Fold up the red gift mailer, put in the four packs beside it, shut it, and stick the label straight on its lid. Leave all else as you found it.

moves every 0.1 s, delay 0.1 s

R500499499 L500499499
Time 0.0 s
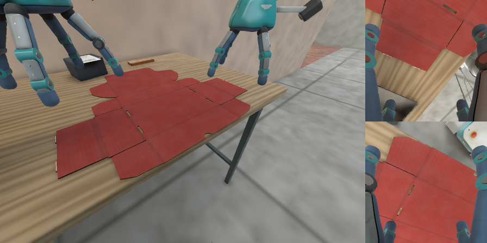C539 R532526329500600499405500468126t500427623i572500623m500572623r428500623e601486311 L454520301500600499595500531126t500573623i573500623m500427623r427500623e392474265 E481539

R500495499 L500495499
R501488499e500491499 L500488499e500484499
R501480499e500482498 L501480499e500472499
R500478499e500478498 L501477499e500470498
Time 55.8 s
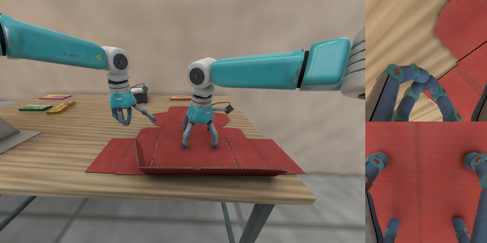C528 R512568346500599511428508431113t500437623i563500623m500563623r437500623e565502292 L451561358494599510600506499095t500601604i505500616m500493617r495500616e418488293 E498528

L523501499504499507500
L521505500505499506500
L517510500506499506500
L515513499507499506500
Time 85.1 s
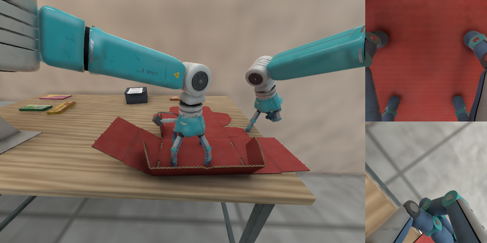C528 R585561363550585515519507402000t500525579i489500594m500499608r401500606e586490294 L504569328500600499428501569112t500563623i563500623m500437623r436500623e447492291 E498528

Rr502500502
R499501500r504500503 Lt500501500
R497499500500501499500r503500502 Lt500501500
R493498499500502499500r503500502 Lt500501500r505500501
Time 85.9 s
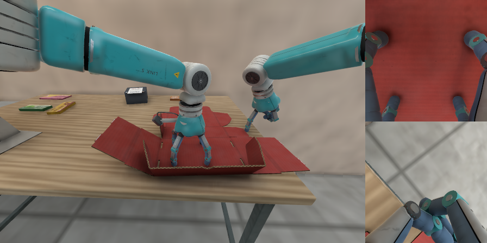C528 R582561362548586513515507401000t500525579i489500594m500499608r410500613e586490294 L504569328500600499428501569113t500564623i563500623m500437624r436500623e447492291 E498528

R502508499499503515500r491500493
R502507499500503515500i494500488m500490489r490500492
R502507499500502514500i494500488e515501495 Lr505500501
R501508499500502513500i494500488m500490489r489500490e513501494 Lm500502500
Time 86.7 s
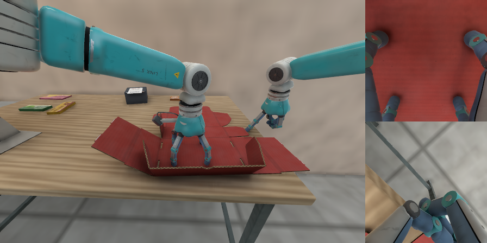C528 R585569360513599510503510400000t500525579i488500593m500499607r410500614e598494289 L504569328500600499428501569113t500563623i563500623m500437623r436500623e447492291 E498528

R498507499502502516500r495500495 Lr506500501
R498503499501502511500 Lm500501501
R498500500r492500494
R498500501500500502500r490500492
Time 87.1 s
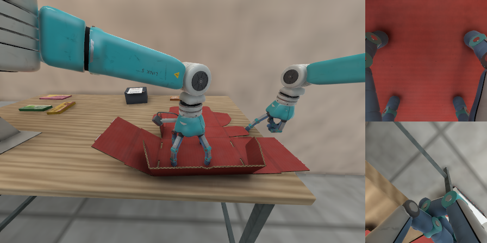C528 R584572359494599512497512401000t500525579i488500592m500498607r411500614e602496286 L504569328500600499428501569113t500563623i563500623m500437623r436500623e447492291 E498528

Lr506500502
Rr490500491
R497498500500500502500
R497496499499501505500r490500492
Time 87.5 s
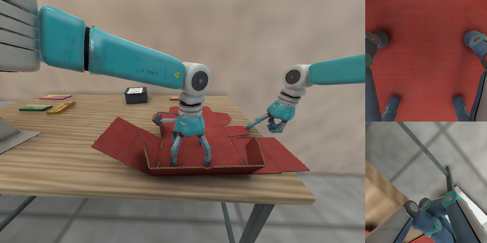C528 R584572359493599512497512401000t500525579i488500593m500499607r410500613e602496286 L504569328500600499428501569113t500563623i563500623m500437623r436500623e447492291 E498528

R496494498498502506500r492500494
R494493498497501506500r492500494
R491492499497501505500r491500491 Lm500500501
R491493499498500503500i494500488
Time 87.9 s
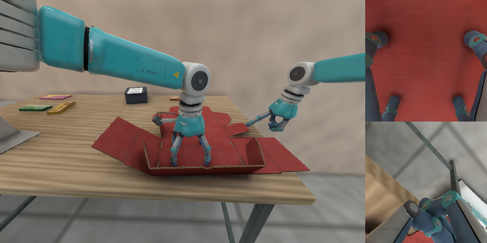C528 R583570359485598510494509401000t500525579i488500593m500499607r406500610e603496285 L504569328500600499428501569113t500563623i563500623m500437623r437500623e447492291 E498528

R490494499498500502500r495500495 Lm500500501
R490495499497500500500r497500497 Lm500499500
R489493500497500499500r497500497
R488492500497499498500i494500488m500490489 Lr506500501
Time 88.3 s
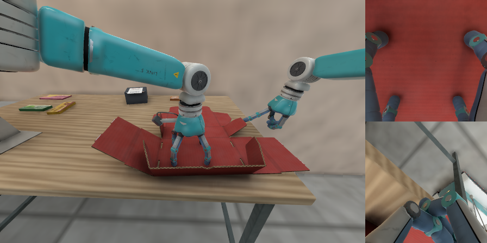C528 R580567358482598507493505400000t500525579i488500594m500499608r401500605e602495286 L504569328501600499428501569113t500563623i563500623m500437624r437500623e447492291 E498528

R490493500497500497500 Lm500499499
R494497500r501500501 Lt500499501
hold
Rr501500501
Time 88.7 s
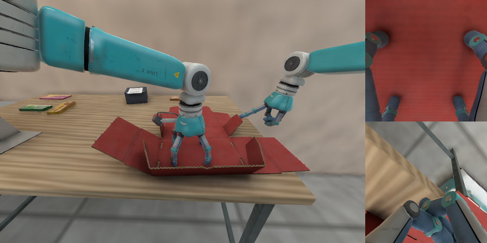C528 R577564358483599504493503400000t500525579i488500594m500499608r398500603e600494287 L504569328500600499428501569113t500563623i563500623m500437623r436500623e447492291 E498528

Lm500499500
R499501500
R493499500499500498500 Lt500499500
R485496500498500496500
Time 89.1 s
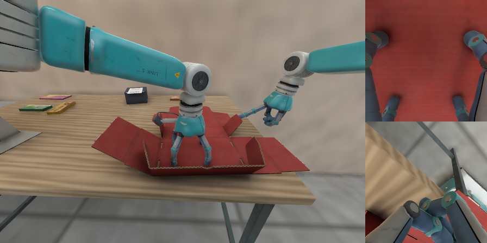C528 R575563358484599503493502400000t500525579i488500594m500499608r398500603e600494288 L504569328500600499428500569113t500563624i563500623m500437623r437500623e447492291 E498528

R479493500498499493500 Li487500503
R478492499497500491500r501500501
R478491499497500488500
R478491499498500486500 Lt500499500m500498501
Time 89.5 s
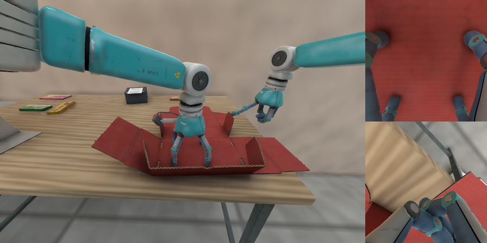C528 R567560358493600500493500400000t500525579i488500594m500499608r397500601e594491291 L504569328500600499428500569113t500563623i563500623m500437623r437500623e447492291 E498528

R478494499499500487500
R479498499499500489500
R481503500500500490500e476497506 Lm500499500
R483508500501500491500e478499504
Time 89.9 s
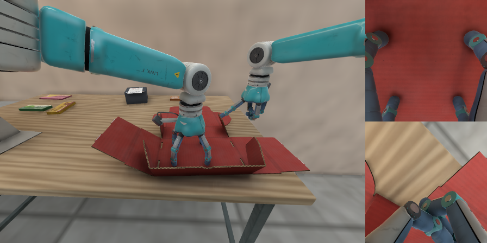C528 R559558357508600500493500400000t500525579i488500594m500499608r397500602e585489294 L504569328500600498428501569113t500563623i563500623m500437624r437500623e447492291 E498528

R486511500503500492500 Lr506500502
R488514499504501492500 Li487500502m500499499
R489515499504501493500
R490515499504500494500
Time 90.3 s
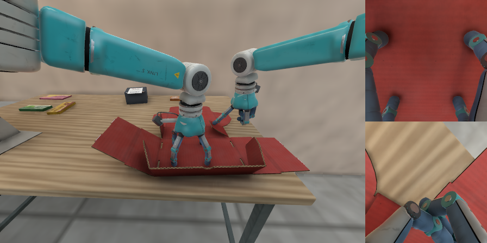C528 R553564357518598505493506400000t500525579i488500594m500499608r400500604e579491295 L504569328500600499428501569113t500563623i563500623m500436623r437500623e447492291 E498528

R494511499503500495500
R497504500502500498500r499500499 Lm500501500
R503492501499500502500 Lt500501500
R509479502495500506500r499500499
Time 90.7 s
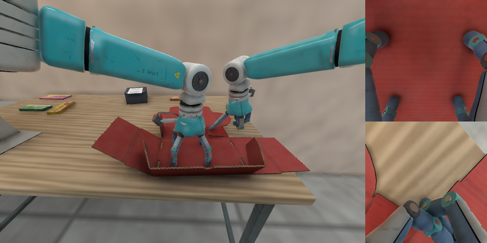C528 R552565357521598507493509401000t500525579i488500594m500499608r400500605e578492295 L504569328500600499428500569113t500563623i563500623m500436623r437500623e447492291 E498528

R514473503494499508500r501500500
R517473502494499509500
R521476501496500509500r502500502
R524478502499500509500
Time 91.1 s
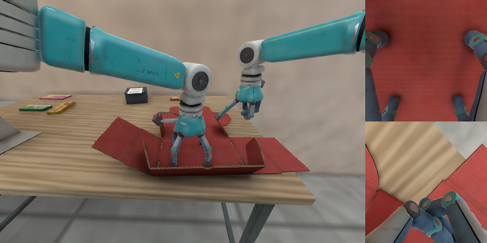C528 R559554357508600500493500400000t500525579i488500593m500499608r403500607e586487294 L504569328500600499428500569114t500564623i563500623m500437623r437500623e447492291 E498528

R519486501500500506500r499500499
R508494500500500503500
hold
R500500501
